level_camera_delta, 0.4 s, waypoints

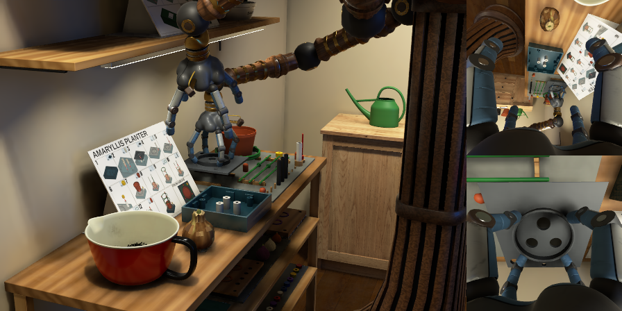R -75 674 2220, -1 100 0, -92 -1 -38, 121, tips 0 -71 179, 69 0 178, 0 69 179, -71 0 179. L -74 376 1639, 8 92 39, -82 28 -50, 195, tips 0 110 179, 110 0 179, 0 -110 179, -110 0 179. Base. Camera 775, 0 29 96, 100 0 0

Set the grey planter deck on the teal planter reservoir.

R562448454501500500485t500527495i461500491m500461490r539500491 L501500500t500499501i500500500m500500500r500500500 B500500500
